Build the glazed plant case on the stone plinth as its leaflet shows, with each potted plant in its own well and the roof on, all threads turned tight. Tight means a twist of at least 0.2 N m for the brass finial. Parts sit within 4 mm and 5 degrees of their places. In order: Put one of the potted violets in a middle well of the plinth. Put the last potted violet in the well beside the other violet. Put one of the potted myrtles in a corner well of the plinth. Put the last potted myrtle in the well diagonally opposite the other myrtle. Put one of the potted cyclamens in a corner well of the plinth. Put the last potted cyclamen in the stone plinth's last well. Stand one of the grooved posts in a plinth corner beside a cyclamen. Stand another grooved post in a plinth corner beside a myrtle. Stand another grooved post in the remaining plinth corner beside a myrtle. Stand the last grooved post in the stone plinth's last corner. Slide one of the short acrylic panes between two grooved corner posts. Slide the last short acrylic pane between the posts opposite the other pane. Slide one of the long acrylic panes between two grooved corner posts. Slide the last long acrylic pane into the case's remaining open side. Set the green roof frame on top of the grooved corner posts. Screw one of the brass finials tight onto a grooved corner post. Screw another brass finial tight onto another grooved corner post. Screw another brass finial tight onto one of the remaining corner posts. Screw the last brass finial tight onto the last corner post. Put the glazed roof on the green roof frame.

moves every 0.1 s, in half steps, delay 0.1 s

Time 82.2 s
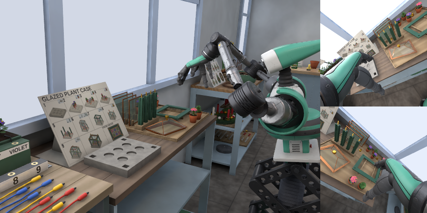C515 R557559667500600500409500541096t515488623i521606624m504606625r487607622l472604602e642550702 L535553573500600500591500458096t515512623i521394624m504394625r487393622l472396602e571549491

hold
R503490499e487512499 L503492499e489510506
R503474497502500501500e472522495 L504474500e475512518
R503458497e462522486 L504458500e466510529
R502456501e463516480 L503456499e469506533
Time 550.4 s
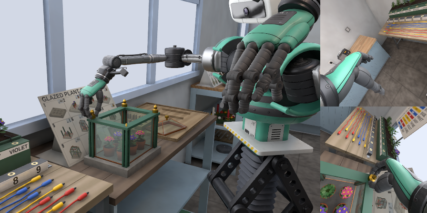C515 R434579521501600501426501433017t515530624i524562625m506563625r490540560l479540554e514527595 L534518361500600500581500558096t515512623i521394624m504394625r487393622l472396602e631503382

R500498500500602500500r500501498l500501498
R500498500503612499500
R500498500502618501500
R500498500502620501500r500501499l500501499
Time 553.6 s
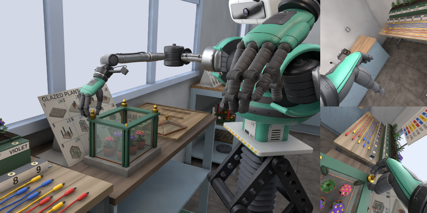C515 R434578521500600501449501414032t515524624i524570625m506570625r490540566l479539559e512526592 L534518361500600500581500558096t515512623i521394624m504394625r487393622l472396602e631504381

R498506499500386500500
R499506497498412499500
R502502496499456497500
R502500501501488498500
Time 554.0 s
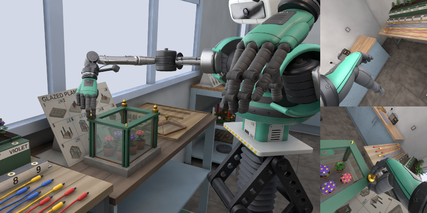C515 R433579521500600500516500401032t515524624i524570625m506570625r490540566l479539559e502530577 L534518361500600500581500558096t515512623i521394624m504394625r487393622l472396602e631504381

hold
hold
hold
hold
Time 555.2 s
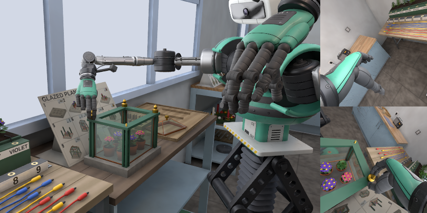C515 R433579521500600501519501402024t515526624i524565625m506566625r490540566l479539559e502530574 L534518361500600500581500558096t515512623i521394624m504394625r487393622l472396602e631504381

R502498501500534500500t500502500i500499500m500499500
R502498501500554500500t501509498i499496499m500497498r500500498l500500499e528494557
R502500501500578500500t502516495i499492498m500494497r500500497l500500497
R502500501499594502500t502518494i499491497m499493497r500500497
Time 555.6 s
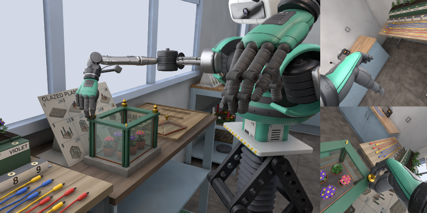C515 R433579521500600501491501400019t515529624i524564625m506562624r490540565l479539559e505530582 L534518361500600500581500558096t515512623i521394624m504394625r487393622l472396602e631504381

R503498499497600501500t503518495i498489497m499494498r500500497l501500497
R503498499497598501500r500500497e530472543
R503498497499596502500t506516495i498489497r500500497l501501498
R502498496501594503500r500500497l500500498
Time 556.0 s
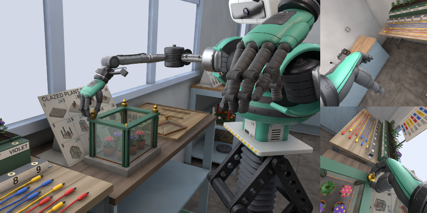C515 R433580522501600500431501428015t512531624i524563625m505559623r490540561l479540555e513527594 L534518361500600500581500558096t515512623i521394624m504394625r487393622l472396602e631503381

R502498496500596500500t506517495l500500498
R502498496500602500500r500501498l500500498
R502498496502612501500
R500498496504618502500
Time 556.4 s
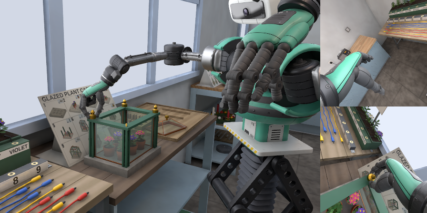C515 R434580522501600500401501487015t513531624i524563625m505559623r490541558l479540552e512524593 L534518361500600500581500558096t515512623i521394624m504394625r487393622l472396602e631504381

R499498497502620501500t507516495r499501499l500501499
R499498497502620501500
R499498497502620501500e454504396
R499498497503620499500i498489496r500501499l500501499
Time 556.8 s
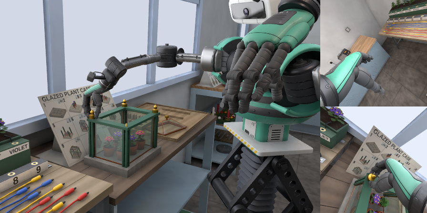C515 R434580522500600499423501564015t513531624i524563625m505559623r490541557l478541551e504525580 L534518361500600500581500558096t515512623i521394624m504394625r487393622l472396602e631504381

R499498497503616499500e469506387
R501498498503582499500
R501498498503538499500
hold
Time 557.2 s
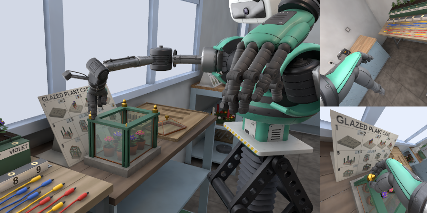C515 R434580521500600500478500598015t514531624i524563625m505559623r490542556l478542551e497526561 L534518361500600500581500558096t515512623i521394624m504394625r487393622l472396602e631503381

R500498500501502498500
hold
hold
hold
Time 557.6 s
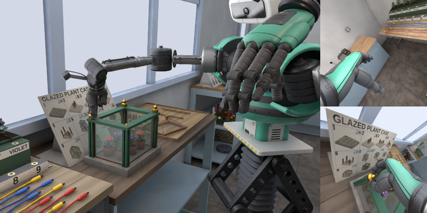C515 R434580521500600500480500598015t514531624i524563625m505559623r490542556l478542551e497526559 L534518361500600500581500558096t515512623i521394624m504394625r487393622l472396602e631503382

R498496499500498500500t505514496i498489497r500501500e501490503
R498496499500494500500t502506499i499496499m500499500e499484502
R500494500500482500500t500499500i500501500m500501500r500499500e502478516
R500494500500464500500t500499500m500501500r500499500
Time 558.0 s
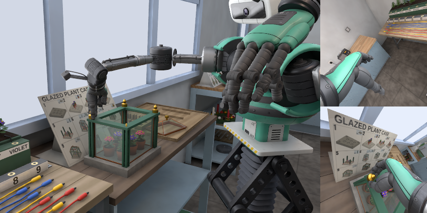C515 R434580521500600500477500597017t514530624i524564626m505559624r490543556l478542551e497525559 L534518361500600500581500558096t515512623i521394624m504394625r487393622l472396602e631503381

R497494501500430500500t500498500i500501500m500502500
R497496501500398500500t500498500i500501500m500502500e528482594
R500496500498380499500t500496500i500504500m500504500l500500501
R502498501501376498500t501495500m501507500r500498503l500499501
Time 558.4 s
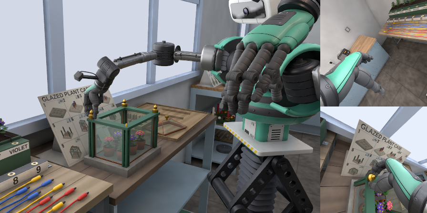C515 R433579521500600501430499572023t514527624i524567626m505563624r490542556l478542551e500522571 L534518361500600500581500558096t515512623i521394624m504394625r487393622l472396602e631503381

R502500501501376498500t501497500m501508501r500499506l501498505
R500500500500378500500m501505501r500499505l501497505
R498500499498384499500m500501501l501499505
R497502501498392499500r500500502l500500504
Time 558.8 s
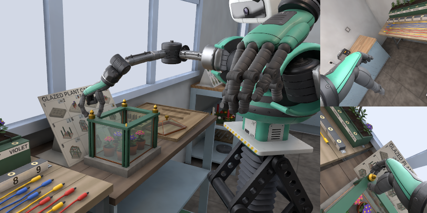C515 R434579521500600502400500495032t515524624i524570626m506571625r490540562l479539556e509522589 L534518361500600500581500558096t515512623i521394624m504394625r487393622l472396602e632503382

R497500503496398498500r500500502
R498500504496404498500r500500502e507508509
R497500501498408499500r500500502
R497500501498406499500r500500502
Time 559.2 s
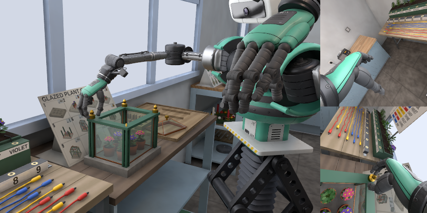C515 R434579521500600501427501432032t515524624i524570626m506570625r490540564l478539559e513524595 L534518361500600500581500558096t515512623i521394624m504394625r487393622l472396602e631503381

R498500499498404499500e471538460
R498502499499396497500
R499506497499386497500
R499506497499400497500
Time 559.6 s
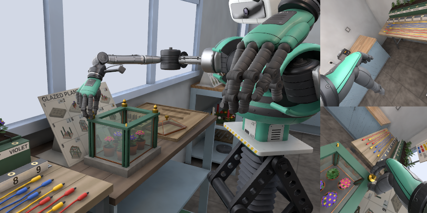C515 R433579521500600501486501401032t515524624i524570626m506570625r490540566l478539559e508529587 L534518361500600500581500558096t515512623i521394624m504394625r487393622l472396602e631503381

R502504496498442499500
hold
hold
hold
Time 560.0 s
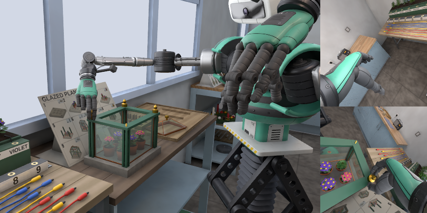C515 R433579521499600500522500402032t515524624i524570626m506570625r490540566l478539559e502531575 L533518361500600500581500558096t515512623i521394624m504394625r487393622l472396602e631503381

hold
hold
R498500499501502498500t500504501i500494500m500495500
R500500500501504498500
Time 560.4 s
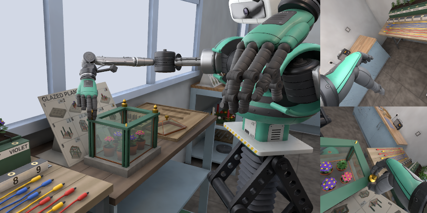C515 R433579521500600500522500402031t515524624i524570626m506570625r490540566l478539559e502531574 L534518361500600500581500558096t515512623i521394624m504394625r487393622l472396602e631503381

R502500501500510500500t500505500i500493500m500495500
R502500501500520500500t500506500m500495500
R502498501500536500500t501506498i499497499m500498499
R500500500500554500500t502513496i499494497m500496497r500500497l500500498
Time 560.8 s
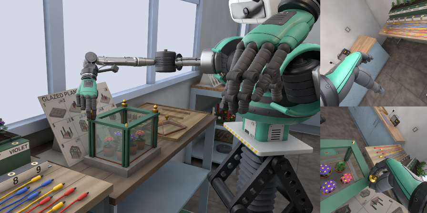C515 R433580521500600500512500401020t514528625i524563626m506563626r490540566l478539559e503531577 L534518361500600500581500558096t515512623i521394624m504394625r487393622l472396602e631503381

R499500502501578503500t503518494i498491497m500494497l501500497
R501498503501598503500t502512497i499493498m500496499r500500497e543482574
R502498501499604502500t502513496m500496499r500500497l501501498
R503498499497600501500t503515496i498491498m500495498r500500497l500500498
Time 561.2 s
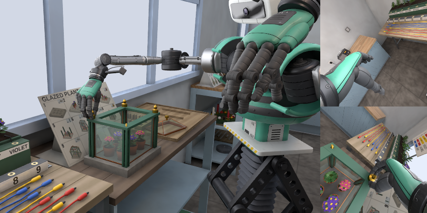C515 R433580521500600502457501410018t514530624i524563625m506563625r490540562l479539556e510530589 L534518361500600500581500558096t515512623i521394624m504394625r487393622l472396602e631503381

R501498498497596501500t504517495i498490497m500494497r500500497l500500498
R501498498500594500500t504518494m500493497r500500497l500500498
R500498500502596501500l500501498
R500498500502604501500r500501498l500501498
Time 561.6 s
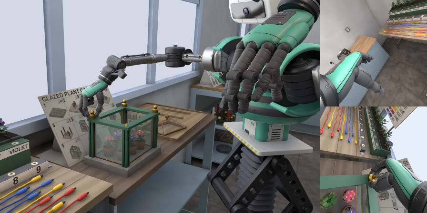C515 R434580521501600500411501455017t514531624i524563625m506562624r490540559l479540553e514527595 L534518361500600500581500558096t515512623i521394624m504394625r487393622l472396602e631503381

R500498500502614501500l500501498
R500498500502618501500
R500498500502620501500r499501499l500501499e451500419
R499498502503620499500
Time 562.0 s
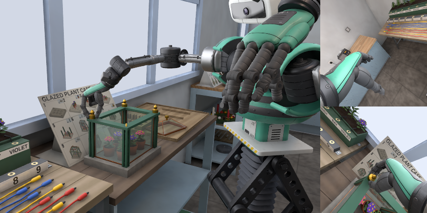C515 R434580521500600499404500529017t514531624i524563625m507562624r490541557l478541551e508527587 L534518361500600500581500558096t515512623i521394624m504394625r487393622l472396602e631503381

R499498502503622499500
R502498501503620499500t504517494r500502499e463510391
R504498500503616499500e471496393
R504498500503580497500
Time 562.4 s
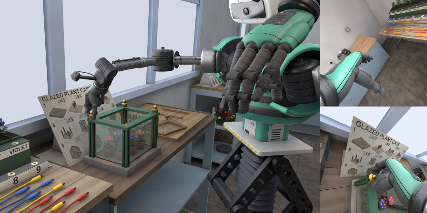C515 R434580521499600499456500590017t514531624i524563625m507562624r490543556l478542551e499528569 L534518361500600500581500558096t515512623i521394624m504394625r487393622l472396602e631503381

hold
R504498502501508498500
hold
hold
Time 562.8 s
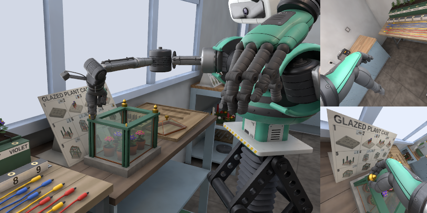C515 R434580521500600500480500598017t515531624i524563625m507562624r490543556l478542551e497528559 L533518361500600500581500558096t515512623i521394624m504394625r487393622l472396602e631503381

R502498501501498498500t502510497i499494498m499497499e500488500
R500496500501494498500t500501500i500499500m500499500e499482502
R500494500500482500500t500499500i500501500m500501500e502478516
R500494500500464500500t500499500i500502500m501502500
